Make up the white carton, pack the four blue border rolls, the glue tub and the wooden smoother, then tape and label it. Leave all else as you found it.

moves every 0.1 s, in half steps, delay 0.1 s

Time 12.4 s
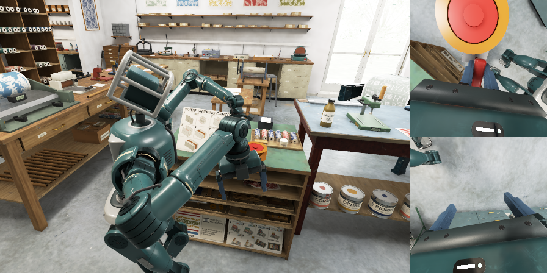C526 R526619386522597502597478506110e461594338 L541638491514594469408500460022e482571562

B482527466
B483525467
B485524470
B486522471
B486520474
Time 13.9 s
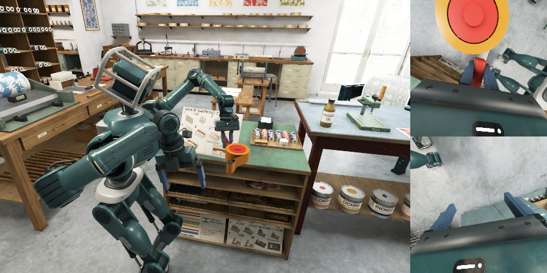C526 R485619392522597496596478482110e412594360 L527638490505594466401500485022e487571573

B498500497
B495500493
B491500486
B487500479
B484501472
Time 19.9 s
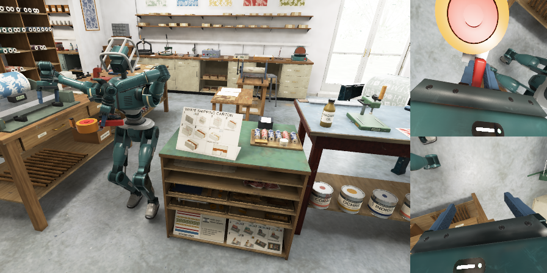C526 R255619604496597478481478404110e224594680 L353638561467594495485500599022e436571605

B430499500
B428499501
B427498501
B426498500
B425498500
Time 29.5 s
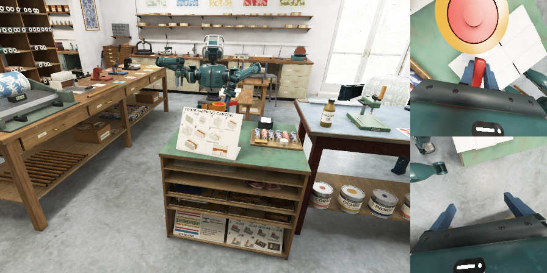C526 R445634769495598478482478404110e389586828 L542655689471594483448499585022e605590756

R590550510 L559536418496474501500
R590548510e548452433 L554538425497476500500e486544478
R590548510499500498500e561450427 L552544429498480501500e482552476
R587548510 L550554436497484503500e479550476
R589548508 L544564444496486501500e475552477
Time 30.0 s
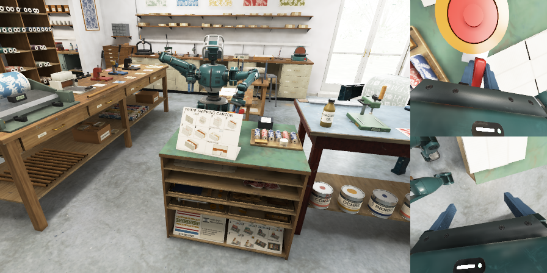C526 R469648772495597478482478404110e403574809 L557668669475594477431499572022e600603750

R590550510 L536576453497492500500e473562478
R590550510 L530584461e468566478
R590548510499500498500 L527586469496498501500
R592550509 L517582477
R592550509 L507562486
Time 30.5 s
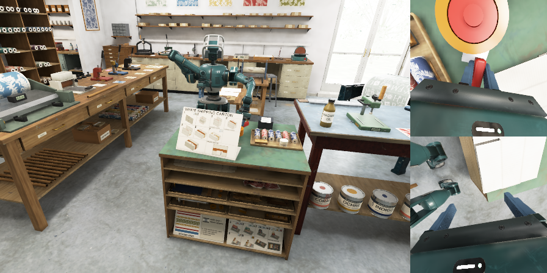C526 R493663775495597478482478404110e432569787 L566691659476594476428499569022e591621745

R586550508 L500540494
R576556509499500498500 L499518498
R561566506
R535580501e573540469
R513584500e554542474
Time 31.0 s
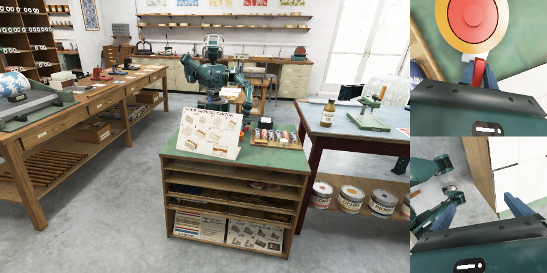C526 R511680777495597478482478404110e458578775 L566697659476594475428500569022e588626745

R503554500
R502518499
R500502500
L499500498
hold
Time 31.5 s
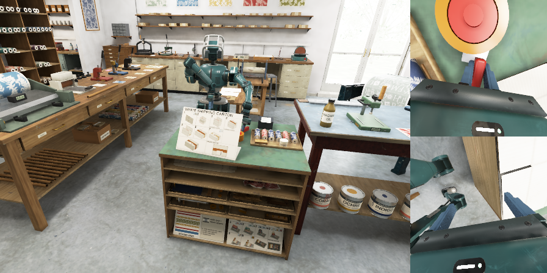C526 R511688777496597478482478404110e462582772 L566697659476594475428500569022e588626745

hold
L499502498500500500524
hold
hold
hold
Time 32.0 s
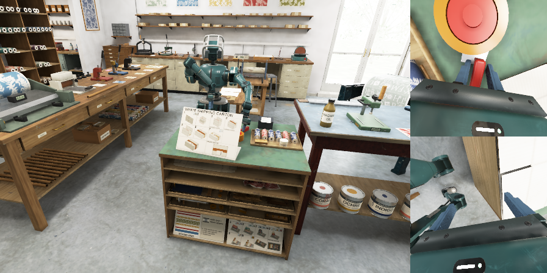C526 R511688777496597478482477404110e462582772 L566697659476594475428500569044e587626745

hold
hold
L500494500502500499500
L501462502505500496500
L501430504508500494540
L501426520510496494540
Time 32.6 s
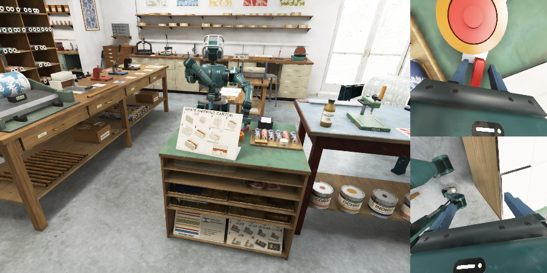C526 R511688777496597478482478404110e462582772 L566691659478595477428500569047e587621744

L501440541512490495540
L503464568513482500540
L503482590515476503500
L500488602518472503500
L499488606521472503500e570472542
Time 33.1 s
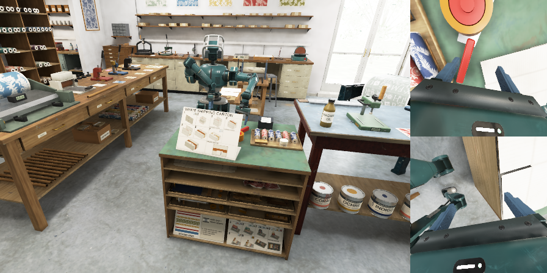C526 R511688777496597478482478404110e462582772 L567680676482597486418493557092e606606752

L499488609521472503500e570490545
L500488608520472504500e567496548
L500488608520470504500e557492546
L499490606521472503500e552496545
L499512585517478501500e539514533
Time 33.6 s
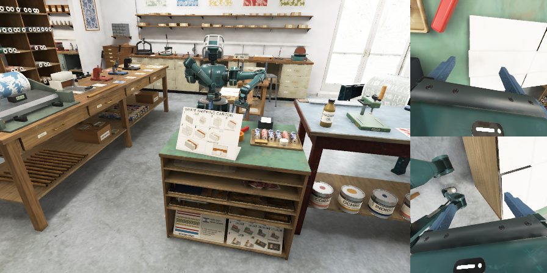C526 R511687777496597478482477404110e462582772 L566676706481598499406482530100e623603765

L501538557511484501500e523524517
L500536531507492502500e512518508
L499516511e504508502
hold
hold
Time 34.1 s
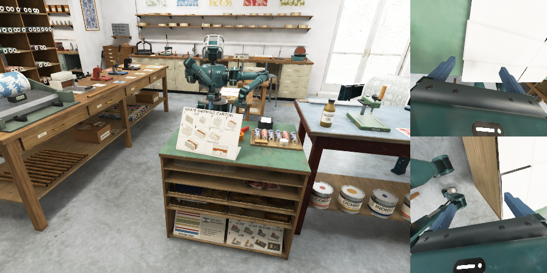C526 R511687777496597478482477404110e462582772 L566682717480598504404479519100e627607768

R502520499 L500500500
R503540500 L500500500500498500500
R501546502e513544481
R503544500e500556476
R503544500e495564475
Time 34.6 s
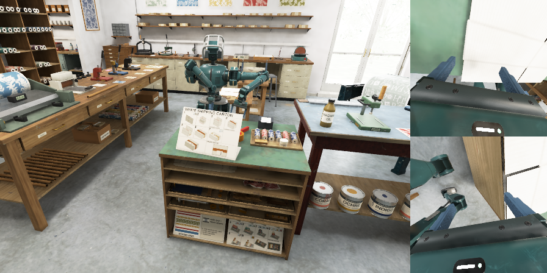C526 R512696777496597478482478404110e464591768 L566682717480598504404479518100e627607768

R502542499e490564479
R500526487e477550485
R495508475e469534492
R492500470e471516496
R493500467
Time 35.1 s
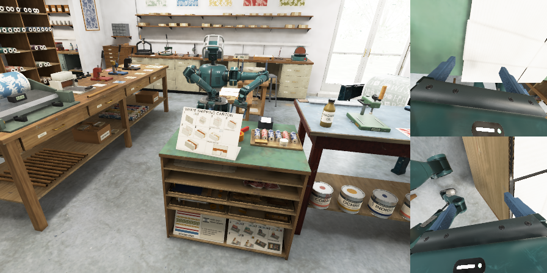C526 R512703773496597478482477404110e458602765 L566682717480598504404479518100e627607768

R494500468
R494502471
R496510483
R498516494
R500512500
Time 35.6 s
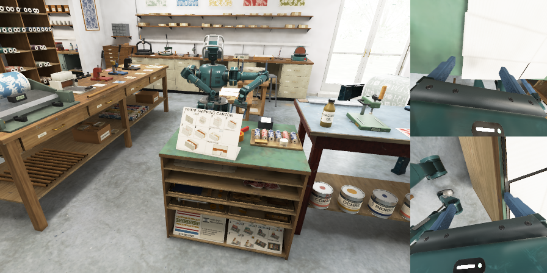C526 R510704766496597478482477404110e456603765 L566682717480598504404479518100e627607768

R501506502
hold
hold
L499520496
L498542491500498500500
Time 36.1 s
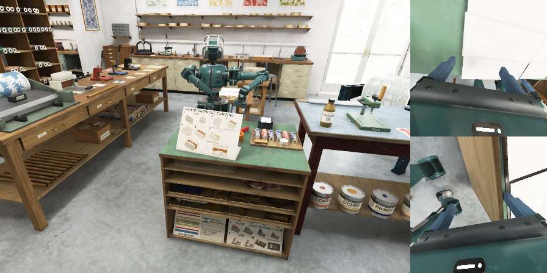C526 R510704766496597476481476405110e456604765 L566682717480598503404479518100e626607767

L495550488
L497548487500496500500
L498546488
L497544490500498500500
L489528496500498500500
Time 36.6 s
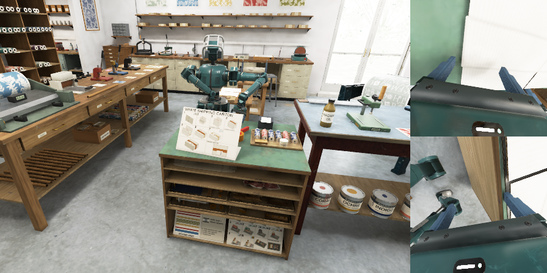C526 R510704766496597476481476405110e456604765 L565695714480598503403479516100e623612763

L484508500
L483500501
L486500502
L493500501
L497500500
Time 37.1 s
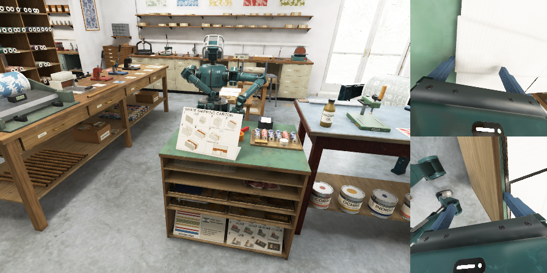C526 R510704766496597476481476405110e456604765 L562698714480598503403480515100e621612761

hold
hold
R501506502 L497488500502500512500
L497476500503500521500
R501506502 L498468501505500527500
L496464501506500532500
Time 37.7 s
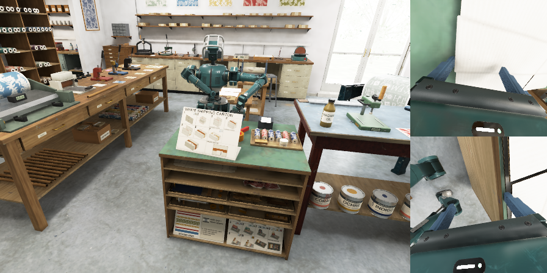C526 R510704766496597476481476405110e456604765 L562695714470595504406470515101e625614765

L494462502507500536500
L494460502506500537500
L491456502507500539500
L487452503508500538500
L481442503506500532500
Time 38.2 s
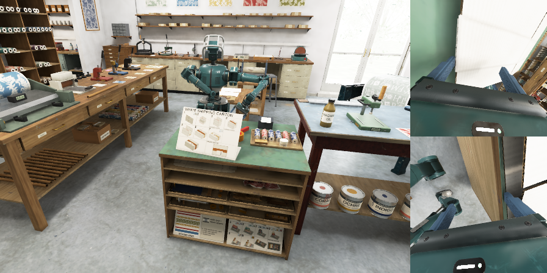C526 R510705766496597476481476405110e456604765 L561684714441581509420441512101e631618771

Re500504500 L473432505502500524500e508490509
L457422508502502514500
L442416510
L428420511
L419430514
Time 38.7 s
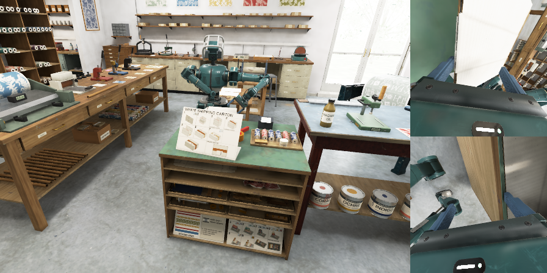C526 R510705766496597476481476405110e456604765 L551664715431571511429430511100e630613771

L412442514
L405456515e464470467
L400470515e453470461
L397484515
L397502515
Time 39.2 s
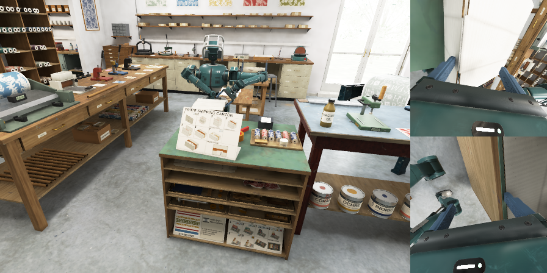C526 R510705766496597476481476405110e456604765 L525651720431571511430430511100e619605761

L400514515
L414526513
L425534511
L435538511
L442538510
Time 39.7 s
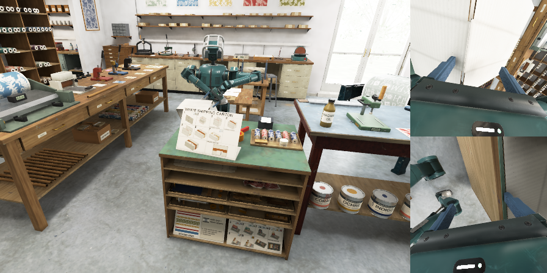C526 R510705766496597476481476405110e456604765 L501657723431571511430430511100e603605751

L465524506
hold
hold
L506498495500498503488
L534494479503500516500
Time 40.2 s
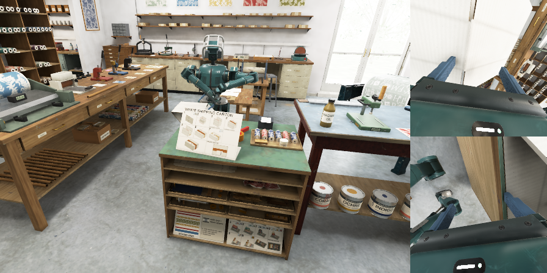C526 R510704766496597476481476405110e456604765 L495661725430571511430430511100e600607749

L567488464505500530500
L583486455506500537500
L580488461506500537500
L569498470507500536500
L558508479506500535500
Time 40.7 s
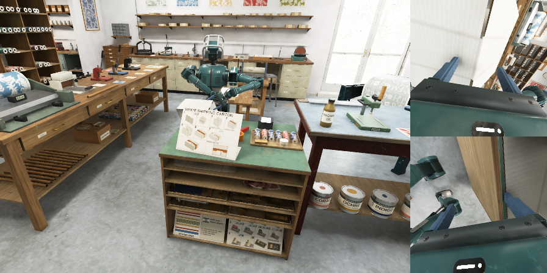C526 R510704766496597476481476405110e456604765 L513658715413547513453412507088e618624758

L552514487506500535500e525548526
L550518491506500535500e518546524
L540520492505500527500e510538518
L527524495501500517500
L514528498501500507500
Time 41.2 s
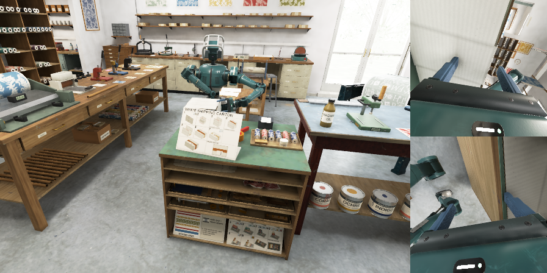C526 R510705766496597476481476405110e456604764 L526662712403520515481402503088e622635764

L507528499
L502518499
L500508500500500500500
hold
hold
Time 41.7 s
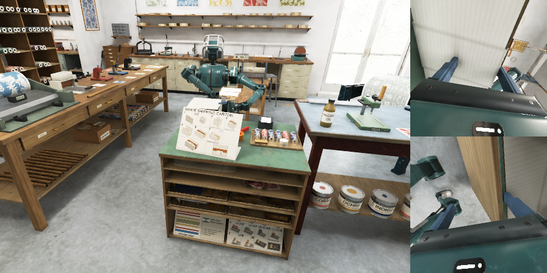C526 R510704766496597476481476405110e456604764 L528666712403517515484401503089e622637764

R500464518
R496426532506498498460
R479424531511504488460
R458440525517512477460
R436458518525522465460
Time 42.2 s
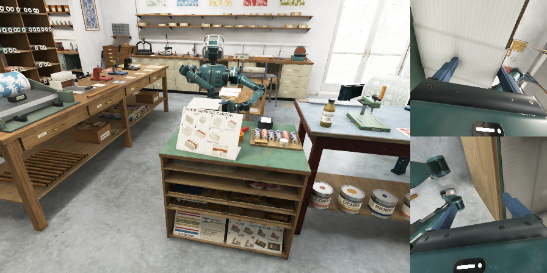C526 R507691772501598482478483404095e441594769 L528666712402516515484401503089e622637765

R422470514532528457500
R417476513533532453500e313530604
R418474512533532453500
R419472506533532453500
R419472504535532455500
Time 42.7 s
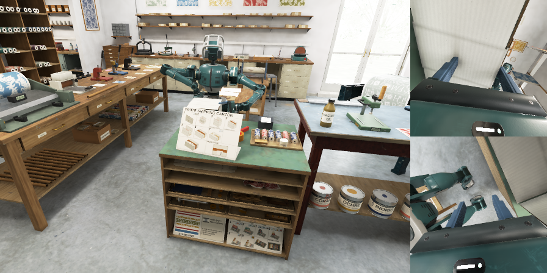C526 R486682775540591505454525415059e394604799 L528666712403516515484401503089e622637765

R421476497533534456500
R427478486533538456500
R438484474533538459500
R448488463531538463500
R454494455532540467500
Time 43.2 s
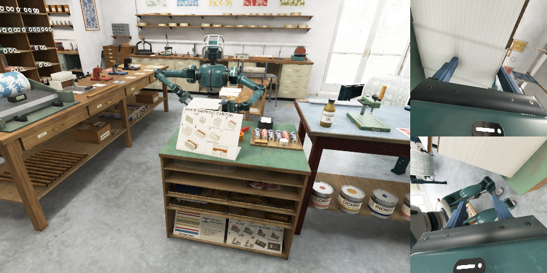C526 R466676771576564509449568448059e382617825 L528666712403517515484401503089e622637765

R456496448532542467500
R458496444531540466500
R461498442530538467500
R470500434527534467500
R481500422521528466500e512522453
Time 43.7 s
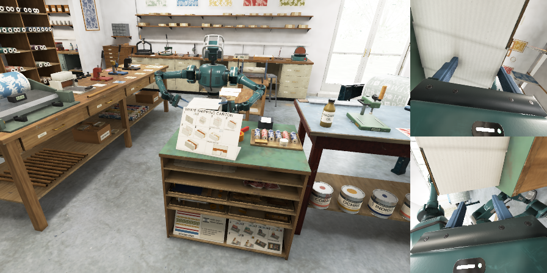C526 R455675756593536492463592489059e382623824 L528666712403517515484401503089e622637765

R494502410513516466500e523528425
R509504403504508468500
R518506401500504469500
R521506408499502472500
R531504434499500480500 L497508500
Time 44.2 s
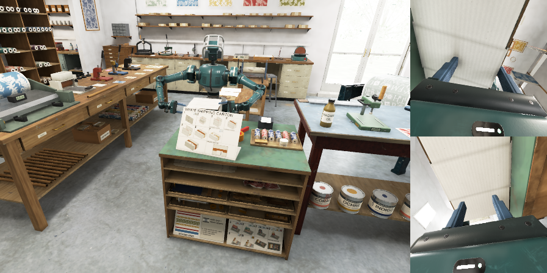C526 R455676731598507484493600500059e393635802 L528666712403517515484401503089e622637765

R535502464499500490500
R530500485 L494508500
R520500493 L491508502
R516502497 L490508501
R513502497 L490508501
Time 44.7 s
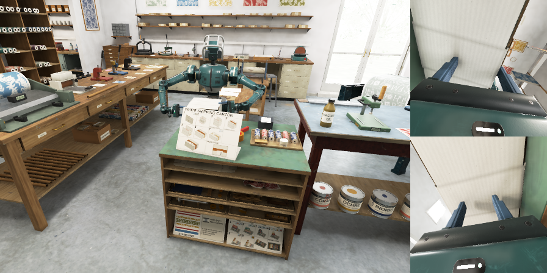C526 R463676724599500484500600500059e397638796 L527666712403517515483401503089e622637764

R509500498 L491508502
hold
hold
R506486498497500500500 L491494502
R510474497494500500500 L490480503496502501500
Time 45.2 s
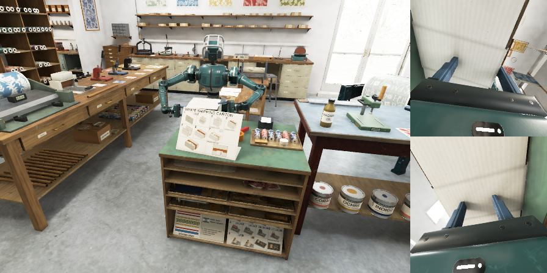C526 R464676723599501483499600500060e397638797 L527666712403518515483402503089e622637764

R514462498484500500500 L492466506484502503500
R517458499474500504500e493482504 L496460511473502505500
R519456497465500506500e494482500 L499458511465502509500
R520460496463498506500 L501460510464502510500
R525462492463498506500 L504464507464502510500
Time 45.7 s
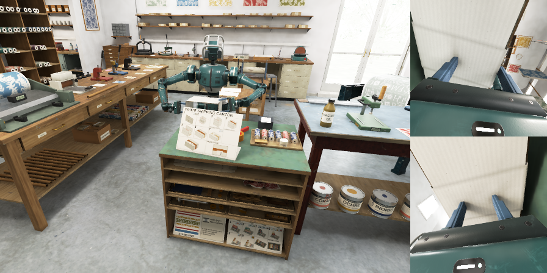C526 R465666723598500483496598478059e395633798 L528657713402518511485404524090e626634768

R528466489464500504500 L508470506464502510500
R531468490463500506500 L511474504464504510500
R532472488463500506500 L511476501464504510500
R532476486463500506500 L514480498464504510500
R535482486463500506500 L514486498464504510500
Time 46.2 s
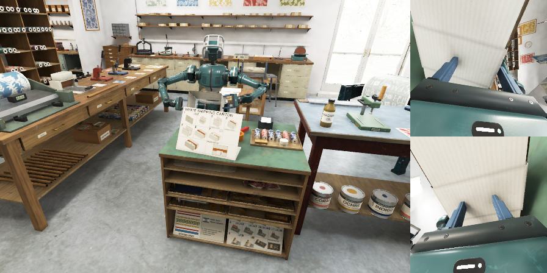C526 R470658719598500482490584446059e395633797 L534650713401516506490418556090e630634772

R535484486463500506500 L515492495464504510500
R535488486463498506500e514502480 L515496495464504510500e502504506
R537492484463500506500 L516500494462504508500
R537494484463500506500 L516504494462504508500
R534500487464500507500 L513510494464504510500
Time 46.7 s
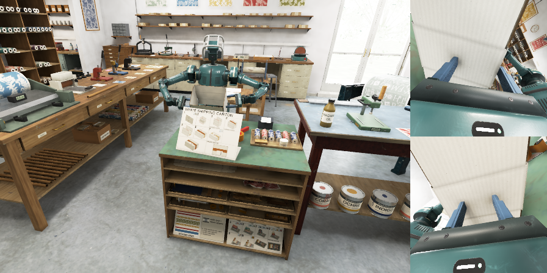C526 R477655715598500481485560421059e399635793 L541650710401511502495442581090e632635775

R532504486462500508500 L510514494464506510500
R531510487464500507500 L509518495464506510500
R529512488463498506500 L507520496462504508500
R526516491463498506500 L505526496462504508500
R522520495462500508500 L502532499464506510500
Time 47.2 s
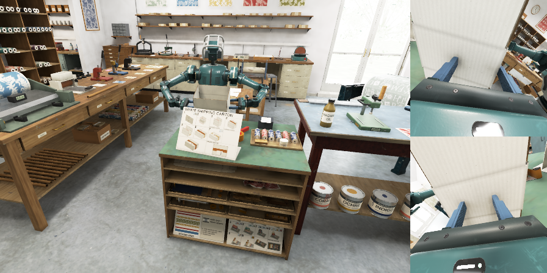C526 R483657711598499481482528406059e403640790 L547655707400505500498473596089e631640776

R520524496464500507500 L497534500465506509500
R519526497468498506500 L496534501468504506500
R516528500480498504500 L494534502480504504500
R508526501488498502540e512510492 L495530504490504503521
R484514506496498501540 L514514504
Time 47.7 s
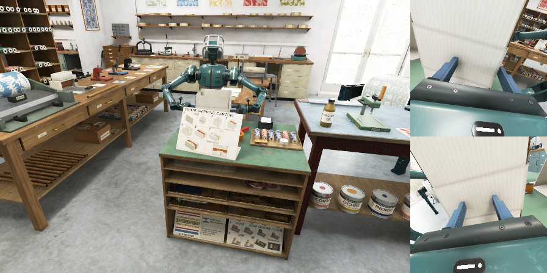C526 R485665710598499480480501402059e406645789 L549664706400500500500499600091e628647776

R459498511498498501507 L538498502500502500500
R451488510501500504500 L550484494505494493500
R460480508502500509500 L542470491511486485500
R473472505502500514500 L531454484519474476500
R483464501503500519500 L520444480525466468500
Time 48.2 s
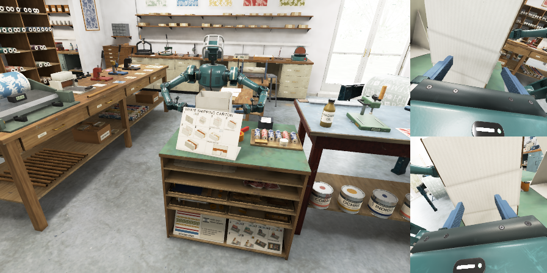C526 R475662712598504481481500402069e400640793 L559661705401508493493494600110e635639781

R487458500504500520500 L519436479528462463500
R487460500504500520500 L520436480528462463500
R487460500504500520500 L520436480530460464500
R487462500504500520500 L520440480528460465500
R487464500504500517500e495448497 L516440481530460464500
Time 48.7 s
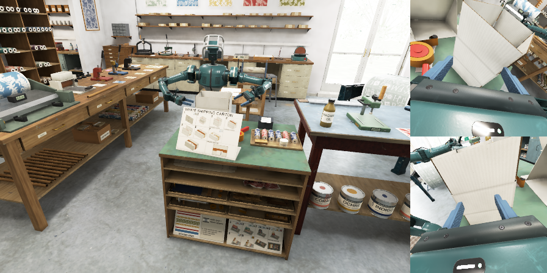C526 R472651712595523481481500402069e396627794 L564643700417545467454478586110e640623786

R490472501505498515500e497458500 L507442484530460464500e483466462
R494480500502498512500 L494446484530458464500e469460448
R497488500501500507500 L484450487528458465500e454458431
R498494501 L475454490527460464500e439452423
R500496500 L468456493527460464500e427442423
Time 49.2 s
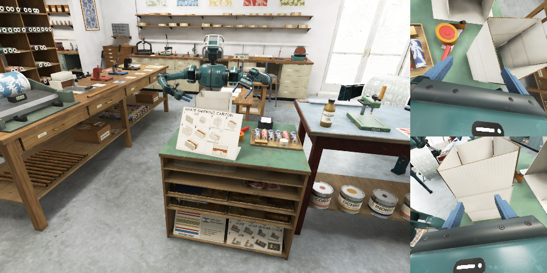C526 R470645713592534482481500402069e396619794 L563628696453578459419480555110e630612771

R500490497501500504500 L458464497527462467500e414438427
R503476495502500512500 L445474500524466469500
R508462494504500520500 L431496506520470475500
R511450491505500525500 L423510508517476477500
R508466494504500517500 L449510504510486487500
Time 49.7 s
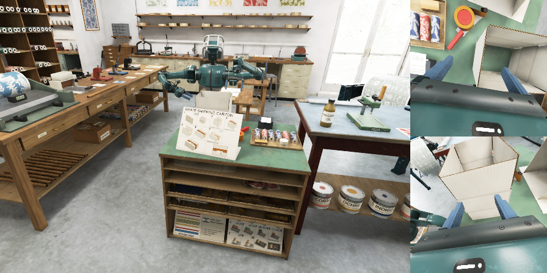C526 R471639711588545483481500402069e398611792 L548622696490595470403497523110e605599754

R503488497502500509500 L479504503
hold
hold
R498500501
hold
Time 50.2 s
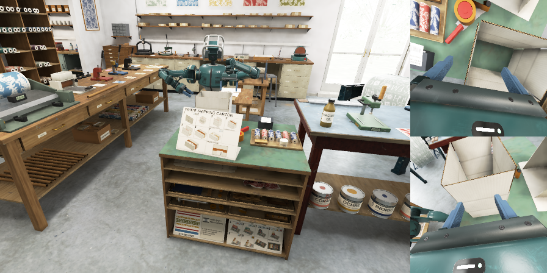C526 R472636711585550483481500402069e399608791 L543623697495596472402500519110e603598752

R504500499 L498508501
R528508489 L486540499
R553516481 L471570496502500499500
R564514480 L457562499504502499500
R562508484e529494473 L450534506507502499500
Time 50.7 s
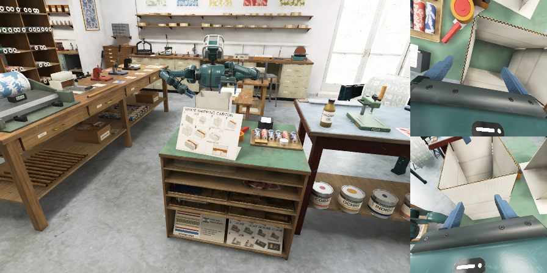C526 R479638708585550484481500402069e404609786 L538633696495596473402501519110e600603750

R559510486e529494475 L448516510512500498500
R558516488 L448512510516500497500
R555528490 L450518509519500497500
R550538491 L451524510519500497500
R542550493500500500500 L454532511517500499500
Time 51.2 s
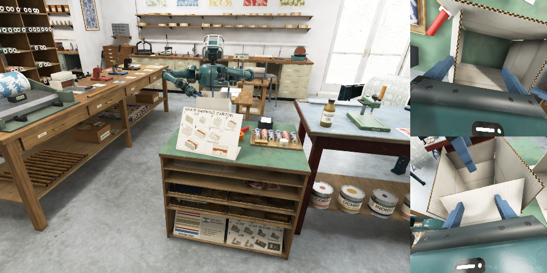C526 R494642705585550483480500402069e411610779 L525638699498599487402501519110e586603746

R533556496 L458540509517500499500
R521552497 L467548507514500498500
R512542498 L474554504510502499500
R503530500 L483558501
R491514502501500502474 L490556501504500502500
